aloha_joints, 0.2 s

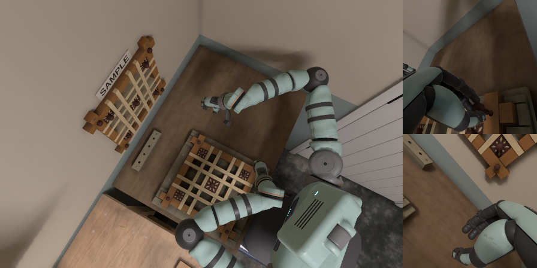R joints 83 84 -62 115 90 -79 79, 560 -278 111, 0 -1 -100, 100 0 0, 25, tips 13 21 105, 18 58 105, 4 58 106. L joints 104 16 -74 128 80 -99 112, 274 -147 80, 3 -5 -100, -57 82 -6, 10, tips 12 -25 104, 18 -49 105, 3 -46 105. Torso joints 169. Base. Camera 410 89 1091, 13 -25 -96, -88 -48 0
[1.824, 0.277, -1.291, 2.242, 1.402, -1.722, 1.961, 0.12, 0.012, -0.025, 0.104, 0.018, -0.049, 0.105, 0.003, -0.046, 0.105, 1.455, 1.465, -1.090, 1.999, 1.567, -1.380, 1.385, 0.30, 0.013, 0.021, 0.105, 0.018, 0.058, 0.105, 0.004, 0.058, 0.106, 0.169, 0.000, 0.000, 0.000]

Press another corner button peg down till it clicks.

[1.823, 0.278, -1.291, 2.242, 1.402, -1.721, 1.960, 0.08, 0.013, -0.028, 0.103, 0.018, -0.047, 0.105, 0.003, -0.046, 0.104, 1.455, 1.464, -1.090, 1.999, 1.567, -1.380, 1.386, 0.31, 0.013, 0.021, 0.105, 0.018, 0.058, 0.106, 0.004, 0.058, 0.105, 0.169, 0.000, 0.000, 0.000]
